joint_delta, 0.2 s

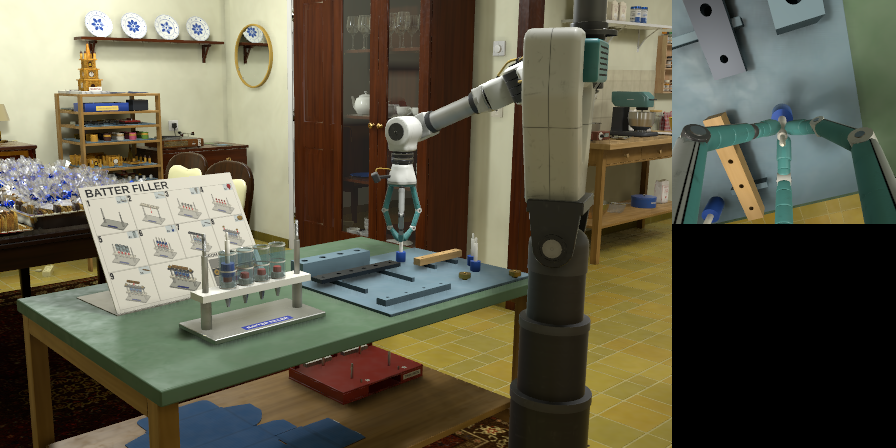R joints 87 70 -112 61 -79 67 -121, 512 -590 79, 0 0 -100, 35 -94 0, 6, tips 0 -10 199, 7 4 199, -8 5 199. Torso joints 460. Base. Camera -200 1322 507, 42 -89 -19, -90 -43 0

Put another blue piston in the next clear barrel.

R522511506515487524507494t500505498i493496498m506496498 B500500500
